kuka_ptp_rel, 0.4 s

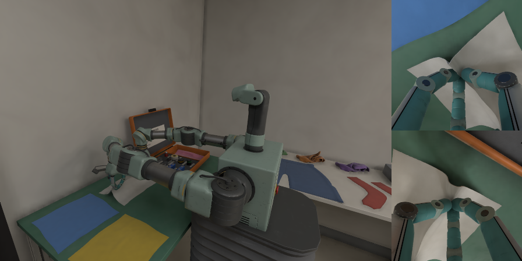R joints 91 2 -99 31 -114 104 -4, 670 -91 54, 0 0 -100, -100 0 0, 4, tips 0 -17 143, 6 -4 147, -4 -4 147. L joints 94 3 -108 34 -104 100 -1, 668 96 55, 0 0 -100, 100 1 0, 2, tips 0 16 144, 6 0 147, -5 1 146. Torso joints 331. Base. Camera -75 623 622, 46 -84 -28, -87 -49 4

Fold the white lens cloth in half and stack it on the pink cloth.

R: PTP_REL {A1 0.24, A2 0.68, A3 0.11, A4 2.02, A5 -0.12, A6 -0.04, A7 1.34}
R: GRIP(19.3)
L: PTP_REL {A1 0.69, A2 0.91, A3 -1.46, A4 2.10, A5 1.74, A6 -1.07, A7 1.29}
L: GRIP(14.3)
